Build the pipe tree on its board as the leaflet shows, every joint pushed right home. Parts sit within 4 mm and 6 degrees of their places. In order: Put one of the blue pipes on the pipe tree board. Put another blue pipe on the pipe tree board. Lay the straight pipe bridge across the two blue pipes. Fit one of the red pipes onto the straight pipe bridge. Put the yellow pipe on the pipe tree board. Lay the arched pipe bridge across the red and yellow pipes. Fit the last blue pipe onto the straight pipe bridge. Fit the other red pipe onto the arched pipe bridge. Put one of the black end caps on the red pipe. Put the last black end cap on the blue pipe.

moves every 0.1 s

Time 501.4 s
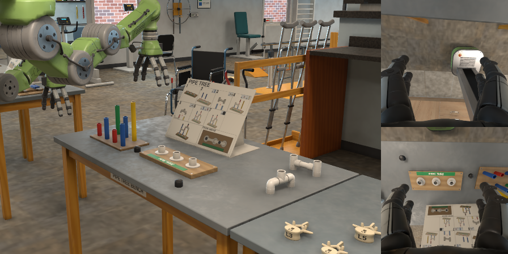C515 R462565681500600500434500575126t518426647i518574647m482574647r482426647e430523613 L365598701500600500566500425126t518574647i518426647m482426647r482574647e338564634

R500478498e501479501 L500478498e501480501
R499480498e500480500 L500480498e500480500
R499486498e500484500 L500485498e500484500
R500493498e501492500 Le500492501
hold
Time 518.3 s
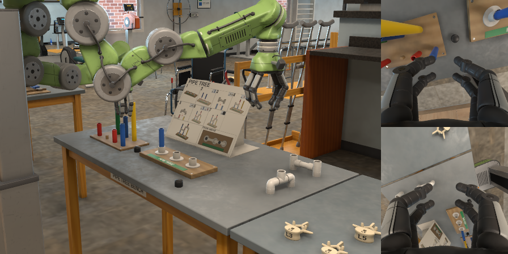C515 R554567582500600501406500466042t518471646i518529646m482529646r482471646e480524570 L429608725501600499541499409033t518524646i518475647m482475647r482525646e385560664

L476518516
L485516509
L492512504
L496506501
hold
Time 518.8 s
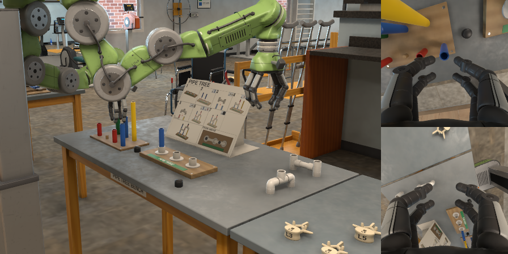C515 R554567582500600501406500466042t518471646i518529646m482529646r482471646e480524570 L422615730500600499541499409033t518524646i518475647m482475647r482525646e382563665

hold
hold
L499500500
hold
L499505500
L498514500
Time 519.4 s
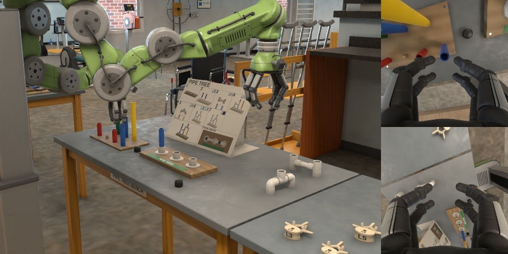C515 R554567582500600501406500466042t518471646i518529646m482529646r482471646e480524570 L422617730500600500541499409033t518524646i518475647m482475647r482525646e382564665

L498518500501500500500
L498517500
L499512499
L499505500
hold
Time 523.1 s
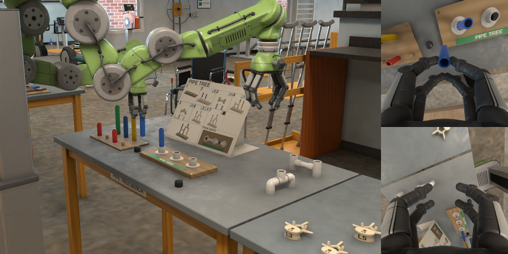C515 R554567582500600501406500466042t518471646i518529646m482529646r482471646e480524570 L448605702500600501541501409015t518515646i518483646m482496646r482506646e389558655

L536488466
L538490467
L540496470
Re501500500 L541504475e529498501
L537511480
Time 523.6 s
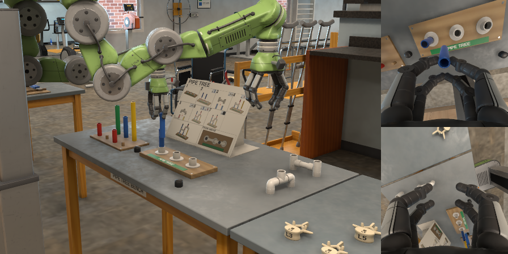C515 R554567582500600501406500466042t518471646i518529646m482529646r482471646e480524570 L468602686499600501541501409015t518515646i518483646m482496646r482506646e401553653

L529516484
L518516489
L508514494
L501510499
hold
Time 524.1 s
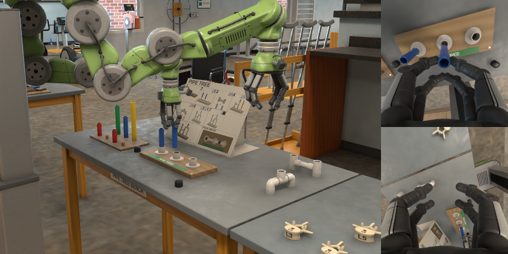C515 R554567582500600501406500466042t518471646i518529646m482529646r482471646e480524570 L480610679500600500541500409015t518515646i518483646m482496646r482506646e408555652

hold
hold
hold
L502505501
L505510501
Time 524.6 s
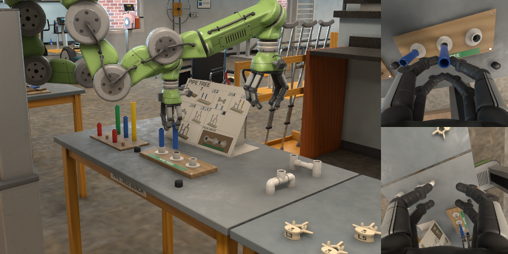C515 R554567582500600501406500466042t518471646i518529646m482529646r482471646e480524570 L481612680500600500541500409015t518515646i518483646m482496646r482506646e408555652

L503509501
L500507501
L498507500
L498508500
L498510500
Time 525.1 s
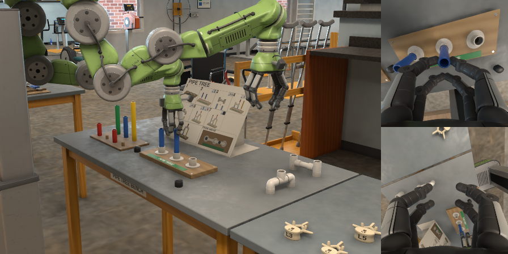C515 R554567582500600501406500466042t518471646i518529646m482529646r482471646e480524570 L482617680500600500541500409015t518515646i518483646m482496646r482506646e409557653

L498512500
L498513500
L499512500
L499507500
hold
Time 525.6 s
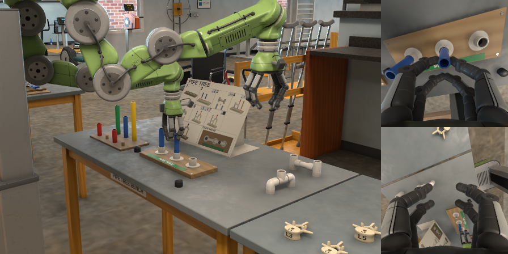C515 R554567582500600501406500466042t518471646i518529646m482529646r482471646e480524570 L482622680501600501541500409015t518515646i518484645m482496646r482506646e409559653

hold
hold
R497499510500497500500 Lt500488495i500518493m500518490r500482491
R495499522500494500500e501506509 L498502500t500496498i500507498m500506497r500494497e501499501
R493498533500492500500 Lt500501500i500499500m500499500r500501500
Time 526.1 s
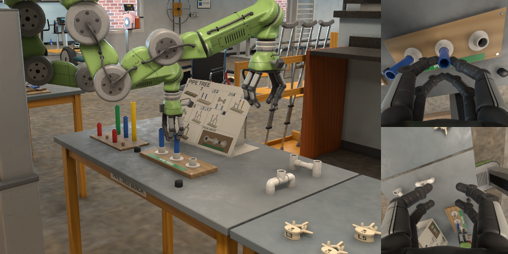C515 R553567588500600501408500460042t518471646i518529646m482529646r482471646e480525572 L482622680501600501541500409016t518515646i518483646m482495646r482507646e409559653

R491498542500489500500 Lt500501500i500499500m500499500r500501500
R489498547500487499500 L498501499t500502500i500498500m500499500r500502500
R489498546500487499500 L498499500t500502500i500498500m500498500r500502500
R491497539500489500500 Lt500506500i500495500m500493500r500507500
R492498531500491500500 L498497499t500509500i500491500m500484500r500515500
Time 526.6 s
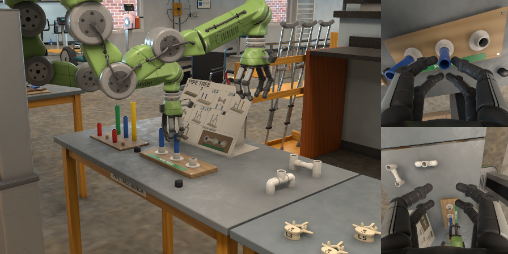C515 R549566611500600499419500441042t518471646i518529646m482529646r482471646e480525582 L482622680500600500541500409026t518520646i518479646m482490646r482512646e409559653

R494499522501494500500 L498488499t500507500i500493500m500484500
R495499514501496500500 L497479500t500502500i500496500e502495502
R497498507 L494475504500502500500i500501500m500494500e500494503
L489475510500504500500m500497500r500502500e497493505
Re504511502 L479474520499505500500e492491508
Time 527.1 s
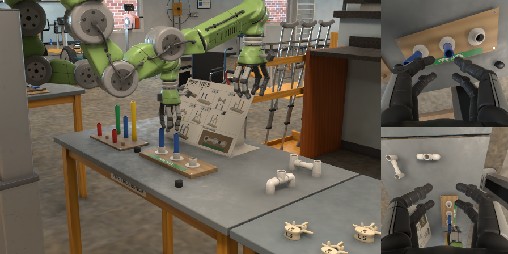C515 R548566617500600500422500437042t518471646i518529646m482529646r482471646e480524585 L478610683501600501537500407034t518524646i518475646m482476647r482524646e407556653

L469475528499506501500e487494510
L465476533500505501500i500501501
R498498500 L464477534500505501500
L464478534500505501500
L464477534500505501500
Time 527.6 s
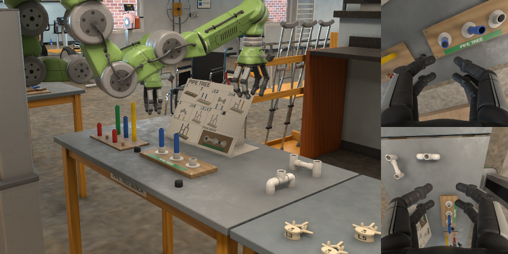C515 R548566617500600500422500437042t518471646i518529646m482529646r482471646e481527585 L460598701500600500528500404033t518524646i518476647m482475647r482524646e398553658

L464478534500505500500
L464479534500505500500
L464479534500505501500e492490515
L463479534500505501500e493491516
L463479534500507501500e493491518
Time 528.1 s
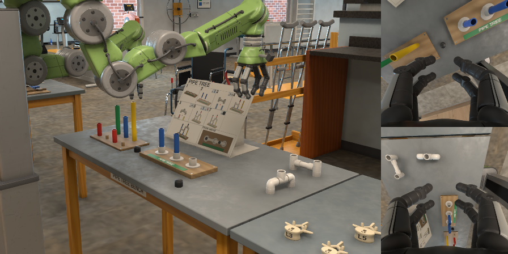C515 R548566617500600500422500437042t518471646i518529646m482529646r482471646e481527585 L441586720501600500518500402033t518524646i518476647m482475647r482524646e392548664

L463479533500508501500
L462481533500511501500
L462481533501514500500
L463481533501516500500
L463481533500517501500
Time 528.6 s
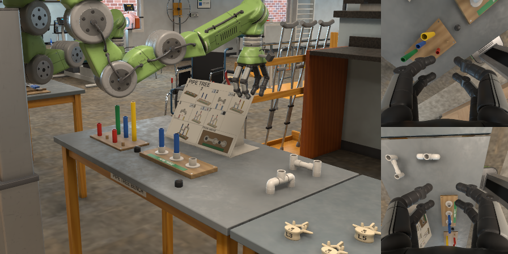C515 R548566617500600500422500437042t518471646i518529646m482529646r482471646e481527585 L421576739500600500493500400033t518524646i518476647m482475647r482524646e387541674

L463480532500517501500
L465481531501516500500
L470484527501514500500
L475486522501511500500
L482489515501507500500
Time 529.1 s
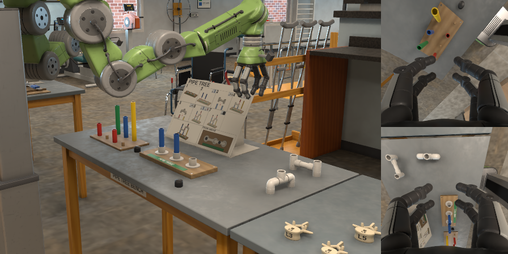C515 R547566617500600500422500437042t518471646i518529646m482529646r482471646e481527585 L405567754500600499467500406033t518524646i518476647m482475647r482524646e382533685

L488492508501505500500
L494496503
Le501493501
hold
hold
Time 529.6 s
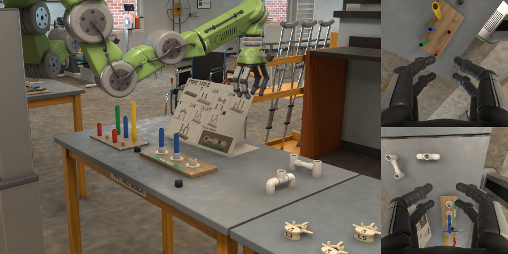C515 R548566617500600500422500437042t518471646i518529646m482529646r482471646e481527585 L403566756500600500464500407033t518524646i518476647m482475647r482524646e381531687

Le501495501
Le501495501
L500499498
hold
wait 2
B502499500
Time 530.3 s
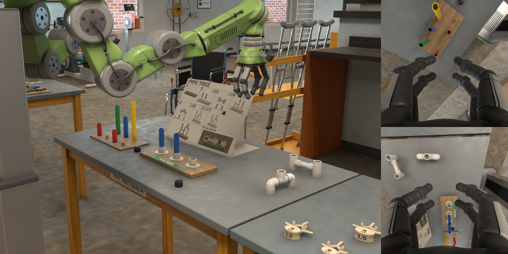C515 R548566617500600500422500437042t518471646i518529646m482529646r482471646e481527585 L403566756500600500464500407033t518524646i518476647m482475647r482524646e381531687

B507498500
B515496500
B523494500
B531492500
B537490500
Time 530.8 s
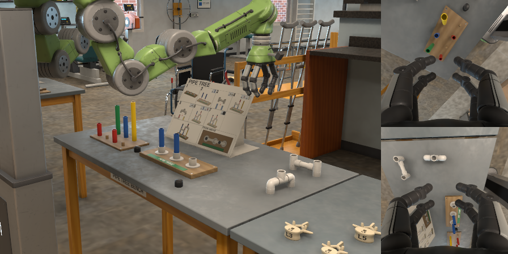C515 R558566622500600500422500437042t518471646i518529646m482529646r482471646e490527590 L413566761501600500464500407033t518524646i518476647m482475647r482524646e390531692

B542489500
L501499498 B545488500
B547487499
Le501495500 B549486499
B549487500
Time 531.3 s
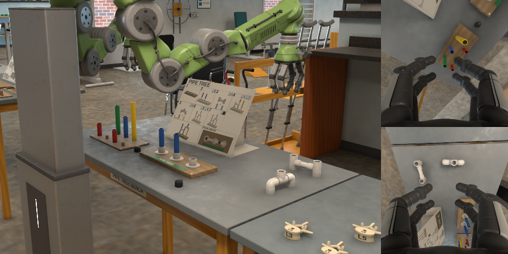C515 R582566634500600500422500437042t518471646i518529646m482529646r482471646e513527601 L438566773500600500464500407033t518524646i518476647m482475647r482524646e413531702

B548487500
B545488500
B541489500
L498499498500500500500 B535491500
B529492500
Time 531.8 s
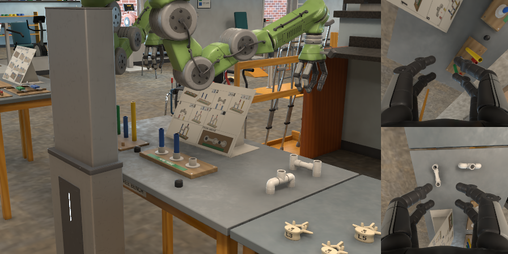C515 R602567644500600500422500437042t518471646i518529646m482529646r482471646e534527612 L458566783500600500464500407033t518524646i518476647m482475647r482524646e435530713

B522494500
B515496500
hold
hold
hold
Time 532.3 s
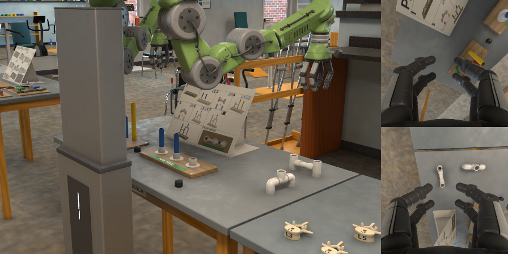C515 R608566646500600500422500437042t518471646i518529646m482529646r482471646e540527615 L464566785500600500464500407033t518524646i518476647m482475647r482524646e441530716

hold
L500500500
hold
hold
hold
